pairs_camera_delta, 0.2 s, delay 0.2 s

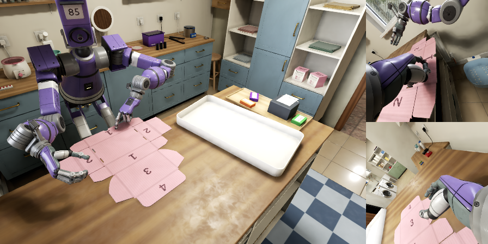R -336 147 732, 90 11 41, 16 80 -58, 41, tips 15 19 124, 21 75 125, 4 75 125, -12 77 122. L -291 6 1116, -8 87 49, 45 -40 79, 0, tips 33 -78 94, 29 -110 121, 6 -40 64, -10 -38 59. Base. Camera 685, 3 -80 -60

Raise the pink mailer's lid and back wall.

R: position x=+9 y=+10 z=+1 rotation rx=+16.4 ry=+4.8 rz=+2.2 grip=+1 thumb thumb_x=+0 thumb_y=+0 thumb_z=+0 index index_x=+0 index_y=+0 index_z=+0 middle middle_x=+0 middle_y=+0 middle_z=+0 ring ring_x=+0 ring_y=+1 ring_z=+0 | L: position x=-1 y=+11 z=+8 rotation rx=-2.8 ry=+1.5 rz=-2.1 thumb thumb_x=+0 thumb_y=+0 thumb_z=+0 index index_x=+0 index_y=+0 index_z=+0 middle middle_x=+0 middle_y=+0 middle_z=+0 | base forward=+0 left=+0 turn_left=+0.0
